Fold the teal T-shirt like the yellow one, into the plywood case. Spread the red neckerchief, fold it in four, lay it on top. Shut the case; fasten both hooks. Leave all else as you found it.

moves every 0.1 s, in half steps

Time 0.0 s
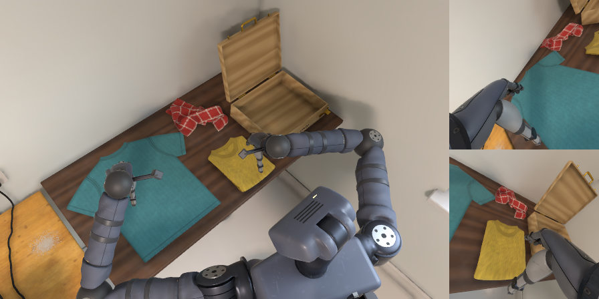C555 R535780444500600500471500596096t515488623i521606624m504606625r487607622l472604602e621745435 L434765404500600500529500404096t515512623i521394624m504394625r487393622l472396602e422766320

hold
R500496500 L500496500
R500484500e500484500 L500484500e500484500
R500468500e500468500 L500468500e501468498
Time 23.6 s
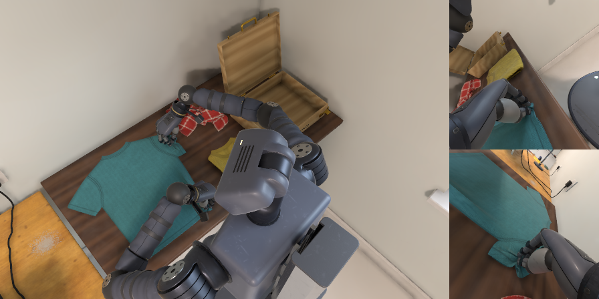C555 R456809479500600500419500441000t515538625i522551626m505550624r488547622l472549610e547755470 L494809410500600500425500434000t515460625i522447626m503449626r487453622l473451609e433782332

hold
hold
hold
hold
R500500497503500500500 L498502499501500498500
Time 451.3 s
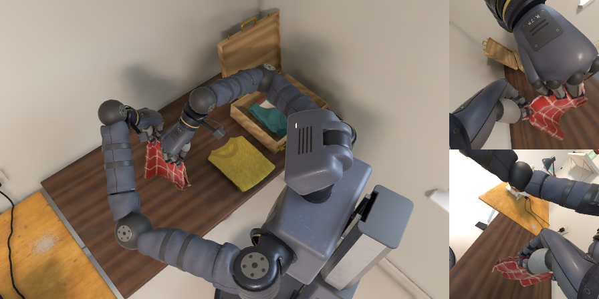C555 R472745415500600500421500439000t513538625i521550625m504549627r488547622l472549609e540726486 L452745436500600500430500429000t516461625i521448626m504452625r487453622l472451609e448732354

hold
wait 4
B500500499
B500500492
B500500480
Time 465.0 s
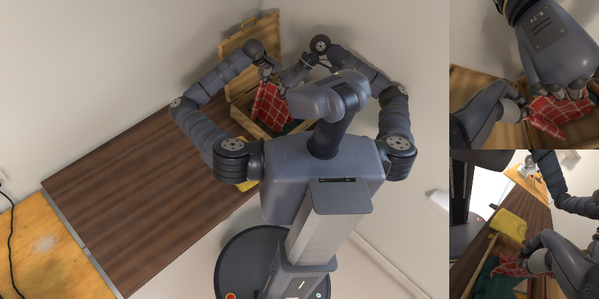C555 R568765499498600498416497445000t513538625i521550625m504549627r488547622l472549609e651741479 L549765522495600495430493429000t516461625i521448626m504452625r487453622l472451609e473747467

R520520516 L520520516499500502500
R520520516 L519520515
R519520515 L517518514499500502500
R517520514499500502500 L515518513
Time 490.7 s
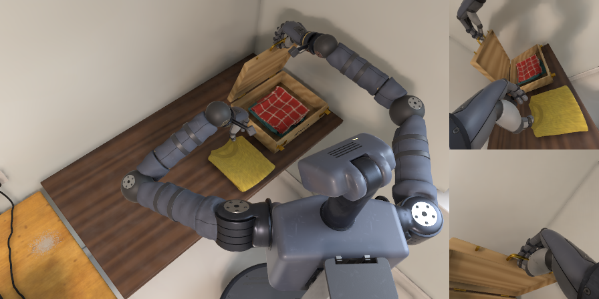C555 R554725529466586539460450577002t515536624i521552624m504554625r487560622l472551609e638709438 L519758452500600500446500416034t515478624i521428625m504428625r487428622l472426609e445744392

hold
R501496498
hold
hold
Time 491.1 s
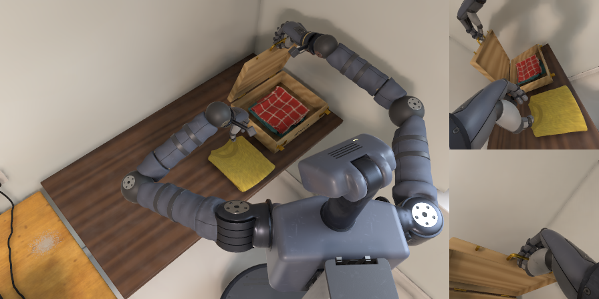C555 R554725529466586539460450577000t515537624i521552624m504554626r487560622l471550609e638709437 L519758452500600500446500416034t515478624i521428625m504428625r487428622l472426609e445744392

hold
hold
R507496490m500495497l502500500
R514500483502500501500
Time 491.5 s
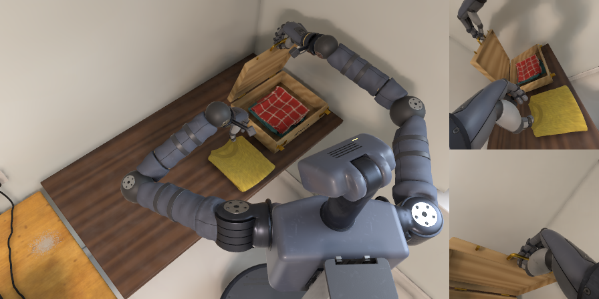C555 R555725528466586539460449577000t515537624i521552625m504554626r487561622l471550609e639709437 L519758452500600500446500416034t515478624i521428625m504428625r487428622l472426609e445744392

R518502478503500502500
R519502477503500502500
R520504475503500502500
R521504473502500504500
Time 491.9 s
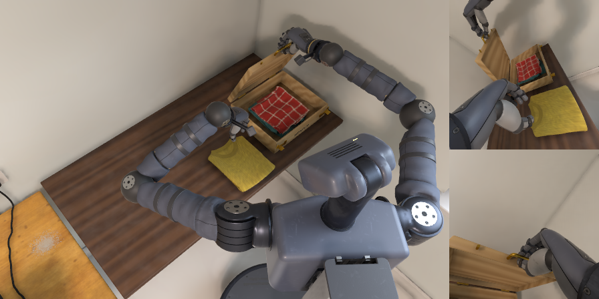C555 R559727524464584541461447575000t515538624i521552625m504554625r487561622l471550609e647711436 L519758452500600500446500416034t515478624i521428625m504428625r487428622l472426609e445744392

R522506472502500504500
R523508470503500502500t502513496l503499500
R523510470503500502500
R523510470504500505500
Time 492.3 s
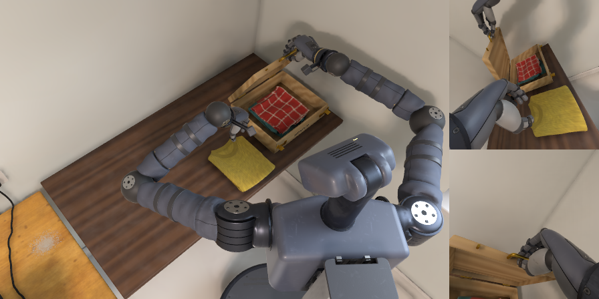C555 R563730518462582543463444574000t515538624i521552625m504554625r487561622l472550609e655715433 L519758452500600500446500416034t515478624i521428625m504428625r487428622l472426609e445744392

R526514469504500505500
R527516468503500502500
R527516468503500502500
R527518468504500505500
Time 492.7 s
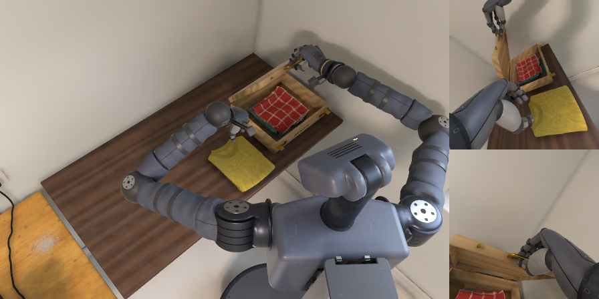C555 R569735512460579546464440572000t515538624i521552625m504554625r487561622l474549609e663721430 L519758452500600500446500416034t515478624i521428625m504428625r487428622l472426609e445744392

R527520468504500505500e538528477
R527524468504500505500e536528476
R527524468505500503500t502513495l499502500e534530475
R527526468503500502500e533532474
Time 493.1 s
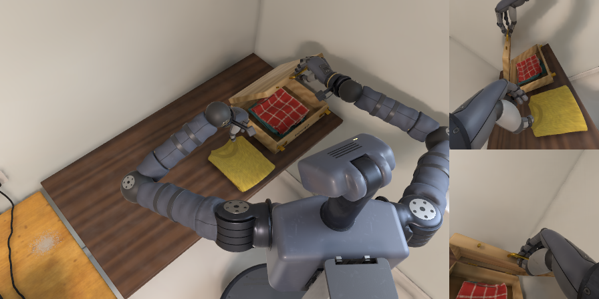C555 R574741506458576549466437570000t515538624i521552625m504554625r487561622l474549609e671728425 L519758452500600500446500416034t515478624i521428625m504428625r487428622l472426609e445744392

R526528469502500504500e531532473
R525530471504500505500e529534472
R525534471505500503500e525538471
R524534473505500503500e523540470
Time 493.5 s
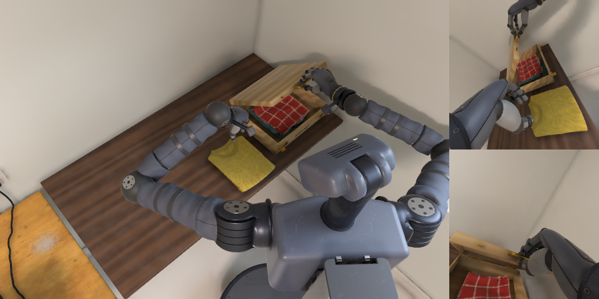C555 R579748501455573551468433567000t515539624i521552625m504554625r487562622l473550608e677736419 L519758452500600500446500416034t515478624i521428625m504428625r487428622l472426609e445744392

R523536474504500505500e522538469
R523536474504500505500e520538468
R522538476504502505500t501510496r500497499e518540467
R519538477505502503500e513542468
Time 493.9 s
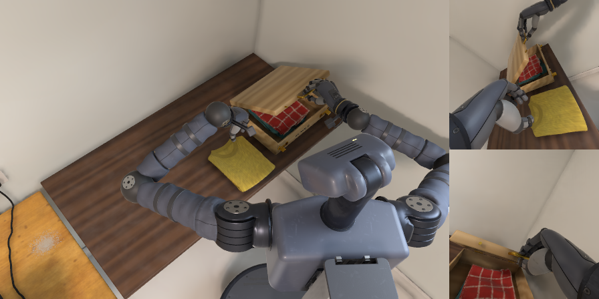C555 R583757496453570554470430565000t515540623i521552625m504554625r487562622l473550608e681745412 L519758452500600500446500416034t515478624i521428625m504428625r487428622l472426609e445744392

R518538478503500502500e510540468
R516540480502500504500e507538469
R515540481504500505500e506540467
R514538483504500505500e503540468
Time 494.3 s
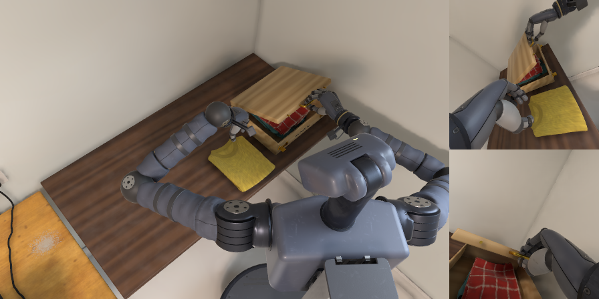C555 R586765493451567556472427563000t515540623i521552625m504553625r487562622l473550608e682754405 L519758452500600500446500416034t515478624i521428625m504428625r487428622l472426609e445744392

R513538485503500502500e500540468
R510538485503500502500e497540469
R510538485502500504500t501509497r500496499l499500501e495540469
R509536487502500504500e492540470
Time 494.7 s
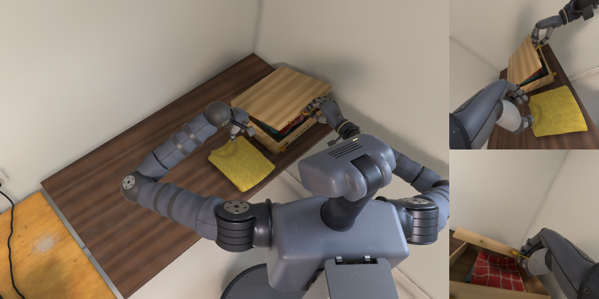C555 R588773490449564557474425561000t515540623i521552625m504553625r487561622l472550609e682763399 L519758452500600500446500416034t515478624i521428625m504428625r487428622l472426609e445744392

R508534489502502504500e491538472
R507532490503502502500e488536472
R507530490503500502500i500497499r501496498l501500500e487534474
R506530492502500504500e487534474
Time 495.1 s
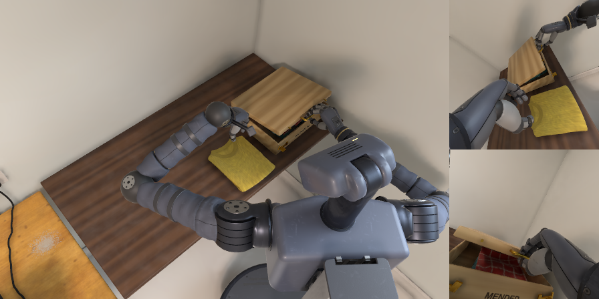C555 R589780489448561559475423558000t515541623i521552625m504553625r487561622l472550609e679771393 L519758452500600500446500416034t515478624i521428625m504428625r487428622l472426609e445744392

R505526493m500495498r501495498e484532477
R505522493r500496499e486526478
R502514494502500501500e492516487
R502508494e497506493
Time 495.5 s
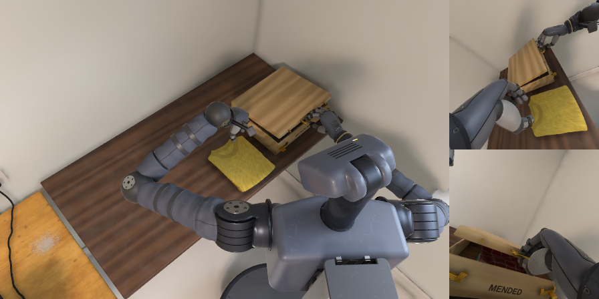C555 R590783489447560560476421557000t515541623i521552625m504552625r487561622l472550609e677776389 L519758452500600500446500416034t515478624i521428625m504428625r487428622l472426609e445744392

Re500500497
hold
hold
R502502497
R502504497
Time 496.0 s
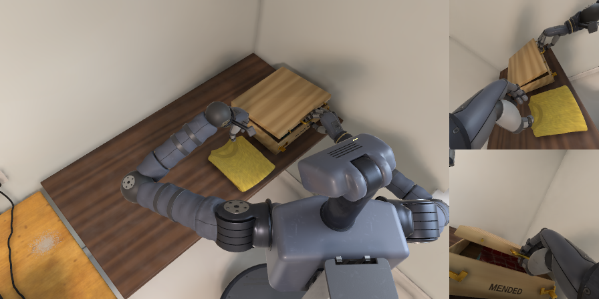C555 R590784489447560560476421557000t515541623i521552625m504552625r487561622l472550609e677776389 L519758452500600500446500416034t515478624i521428625m504428625r487428622l472426609e445744392

R501506496499502502500
R501508496
R501508496t502508497i500496498r501495498l503500500
R501508496t502508498
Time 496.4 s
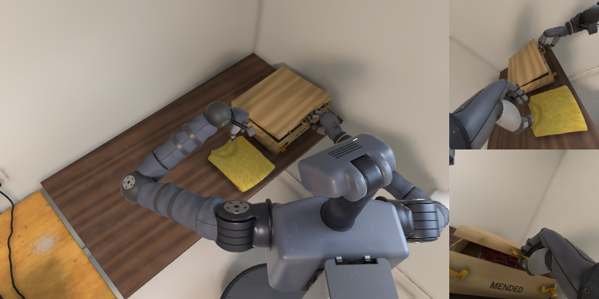C555 R590785489447559560477421557000t515541623i521551624m504552625r487560622l472550609e676777388 L519758452500600500446500416034t515478624i521428625m504428625r487428622l472426609e445744392

R501510496i500497499l502500500
R501512496
R501510496i499496499l503500500
R500510497499502502500
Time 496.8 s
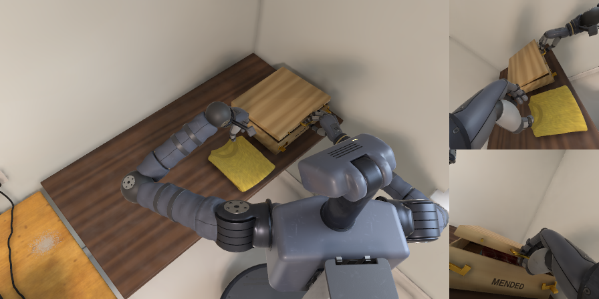C555 R590787489447559560477421557000t515541624i521551625m504552625r487560622l472549609e675779387 L519758452500600500446500416034t515478624i521428625m504428625r487428622l472426609e445744392

R500510497
R500512497t502509497i500495498l502500500
R500510497502500501500
R500510497
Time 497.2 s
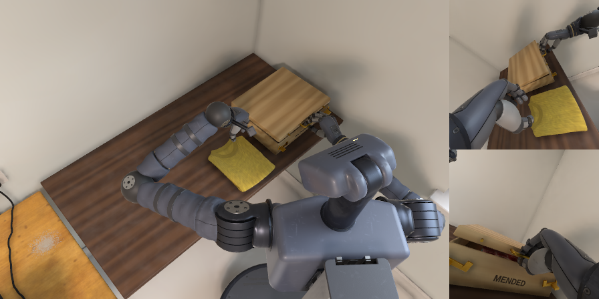C555 R590789488447559561478421557000t515541624i521551624m504551625r487560622l473549609e673781385 L519758452500600500446500416034t515478624i521428625m504428625r487428622l472426609e445744392

R500510497
R500508497
R500506497
R500506497
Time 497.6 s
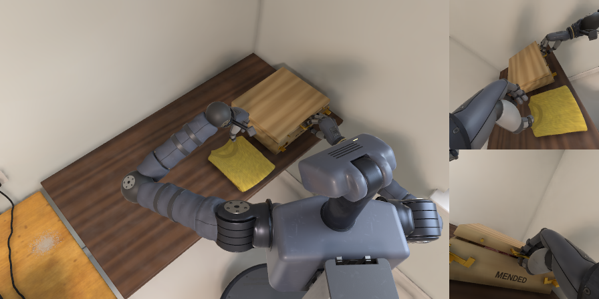C555 R590791488447559561478421557000t515541624i521551624m504551625r487560622l473549609e671783384 L519758452500600500446500416034t515478624i521428625m504428625r487428622l472426609e445744392

R500506497l501500500
R500504497500500503500
R500504497
R500504497
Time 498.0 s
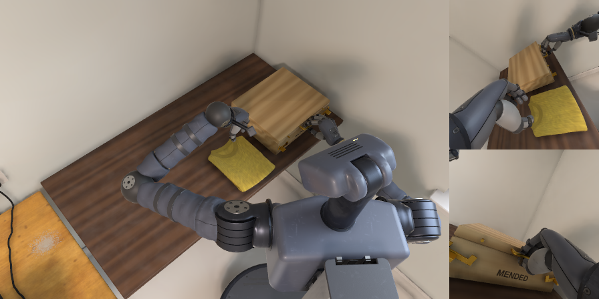C555 R590792488446558561479420557000t515541623i521551624m504551624r487559621l473548609e670785382 L519758452500600500446500416034t515478624i521428625m504428625r487428622l472426609e445744392

hold
Rl500501500
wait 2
L508500510
Rt501510497m501498500 L515502520
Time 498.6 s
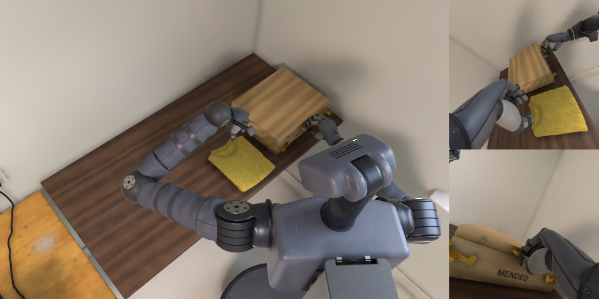C555 R590792488446558561479420557000t515541623i521551624m504551624r487559621l472549609e669785382 L519758453500600500446500416034t515478624i521428625m504428625r487428622l472426609e445744393

Rt503509497l499500500 L519506528500498500500
Rm500498499 L520506531
Rt504509497m500497499r500497499l501500500 L523506533
Rl501500500 L525506537500498500500
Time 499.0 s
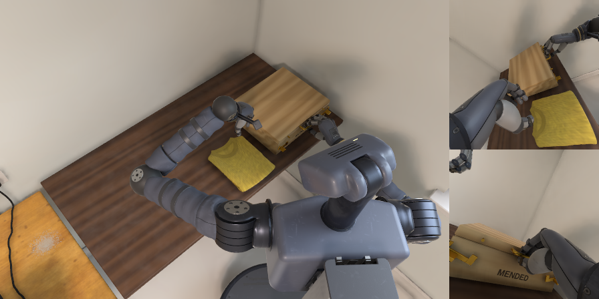C555 R590792488446558561479420557000t515542623i521551624m504550625r487559621l472549609e669785382 L524759460500600500447500415034t515478624i521428625m504428625r487428622l472426609e451746399

Rm500498499 L527510538
Rt501510496l502500500 L527510541502498501500
Rr501497499l500500501 L529510542502498501500
Rl502500500 L532512544500498500500
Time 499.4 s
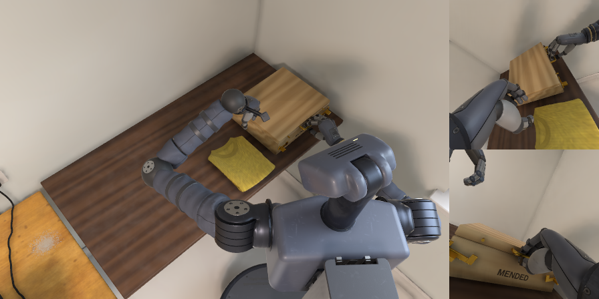C555 R590793488446558561479420557000t515542623i521551624m504550625r487559622l472549609e669785382 L530762469500600500448500415034t515478624i521428625m504428625r487428622l472426609e458748407

Rt503509497 L532514544500498500500
L534514546501496498500
Rt502509497 L534514546
L533514547502498501500
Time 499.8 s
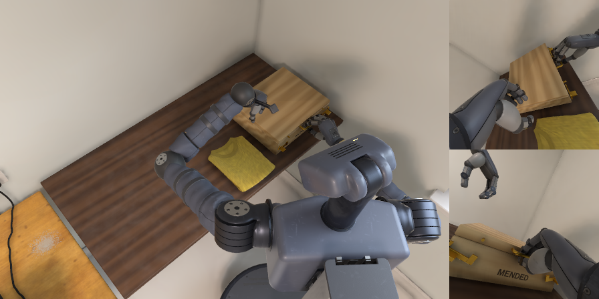C555 R590793488446558561479420557000t515542623i521551624m504550625r488560622l473548609e669785382 L537765480500600499450500413034t515478624i521428625m504428625r487428622l472426609e467749414

L535514548502496501500
L536516550
L536516550500496500500
L538516551500496500500
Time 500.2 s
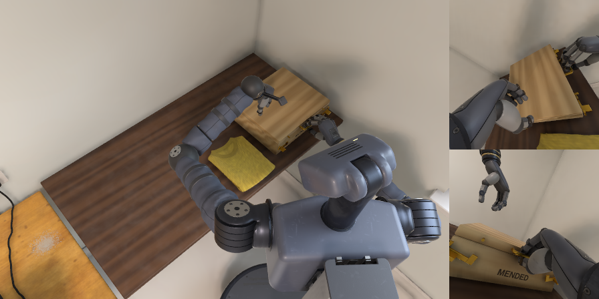C555 R590793488446558561479420557000t515542623i521551624m504550625r488560622l473548609e669785382 L545769491500600499452499412034t515478624i521428625m504428625r487428622l472426609e477749421

L538516551503496500500
Rl500501500 L536518547
L532520542502498501500
L528522537500496500500
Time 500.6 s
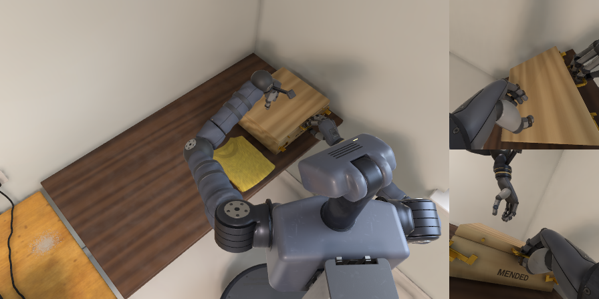C555 R590793488446558561479420557000t515542623i521551624m504550625r488559622l473548609e669785382 L553773502499600499454499411034t515478624i521428625m504428625r487428622l472426609e488748426

L523522530
L517522524
L513524516
L509528511
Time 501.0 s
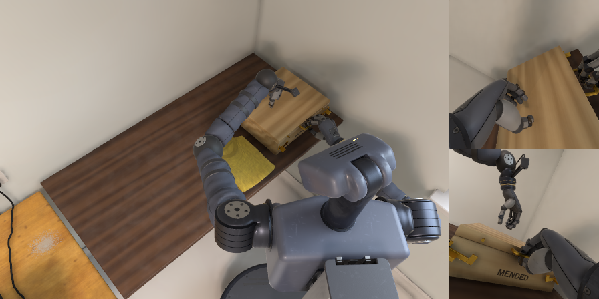C555 R590793488446558561479420557000t515542623i521551624m504550625r488559622l474548609e669785382 L557778508500600499455499411034t515478624i521428625m504428625r487428622l472426609e495748427

L505530506
L504528505
Rl499501501 L502518501
hold
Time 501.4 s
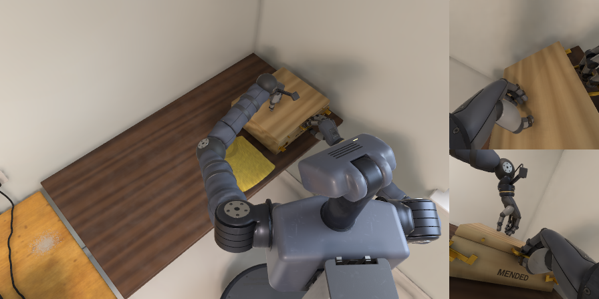C555 R590793488446558561479420557000t515542623i521551624m504550625r488559622l473549609e669785382 L558784509500600499455499411034t515478624i521428625m504428625r487428622l472426609e497751427

hold
L500498500
Rl501500500
hold
L501502498
L500506497
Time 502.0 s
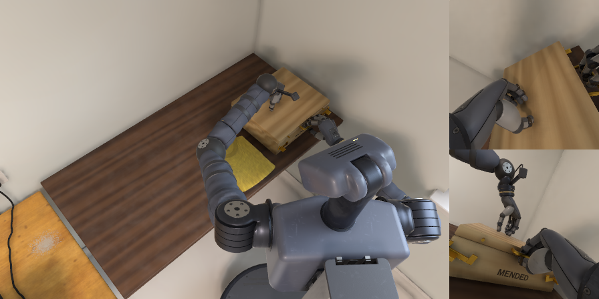C555 R590793488446558561479420557000t515542623i521551624m504550625r488559622l472549610e669785382 L558784509500600499455499411034t515478624i521428625m504428625r487428622l472426609e497751427

L498508499
L500506500
L501506498
L501508498
Rt503509496l501499499 L501510498
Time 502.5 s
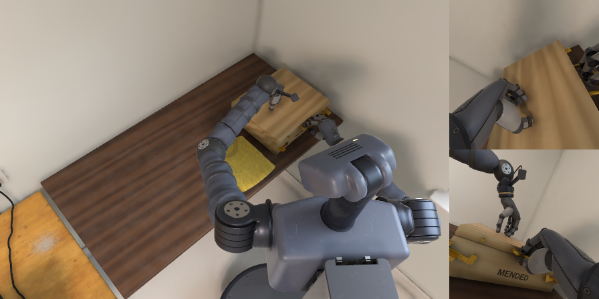C555 R590793488446558561479420557000t515542623i521551624m504550625r488560622l472549610e669785382 L558785509500600500455500411034t515478624i521429625m504428625r487428622l472426609e497751427

hold
L500512497
Rt503509497l499501500 L500514497i500500501
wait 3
R501500498t501505498i500497499m500499499r500498499
R502500497t500500499i500499500m500499500r500499500 Li501499500
Rt500498500i500502500m500502500r500502500l500501500
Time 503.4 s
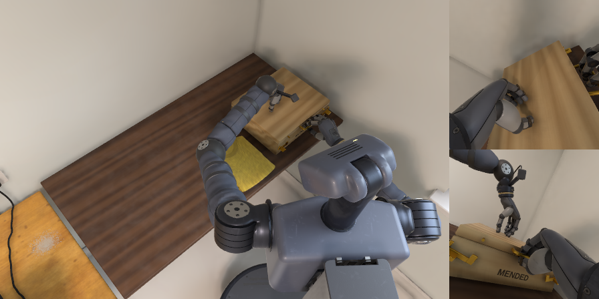C555 R590793488446558561479420557000t515541623i521552625m504551625r487560622l472549609e669785382 L558785509501600500455500411034t515478624i521429626m504428625r487428622l472426609e496751427

R505498496t500497500i500503500m500503500r500503500l500503500
R505498496t500497500i500504499m500504499r500504500l500505500
Rt500492501i500509500m500509500r500505499l500511500 Lt501499501
R504500498t500485501i500515500m500515499r500512499l500521501
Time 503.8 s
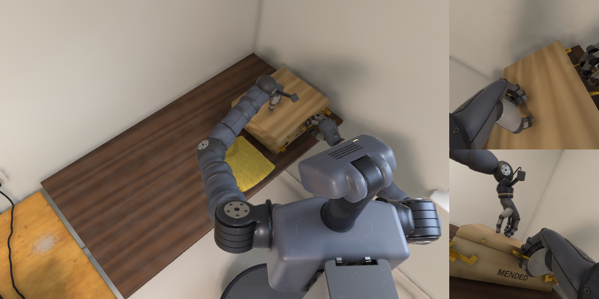C555 R590792487446558561479420557005t514537623i521556624m504557625r487565622l472553608e670785382 L558785509500600500455500411034t515478624i521429625m504428625r487428622l472426609e497751427

R504498498i500514501m501515499r501512499l500521501
Rm501513500r501510500l501517500 L500516500
R500502500m500504500r500501500l501505499
R501500498m500499500r500495500 L500514500t502500500
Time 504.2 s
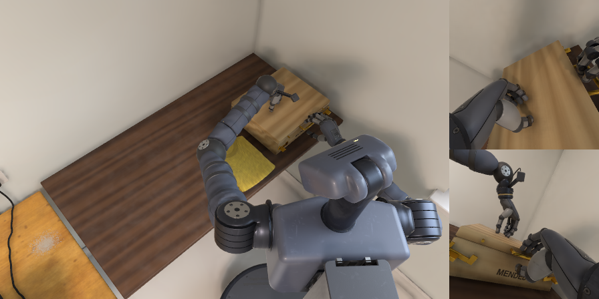C555 R591792487446558561479420557032t515524624i521570625m504573625r488577621l473574609e670785381 L558785509500600500455500411034t514477625i522429625m504428625r487428622l472426609e497751427

R503500500m500497500l500499500 Li499500500
Rr500496500 Lt502501500
hold
Lt503500500
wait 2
Lt504500500
R499502502
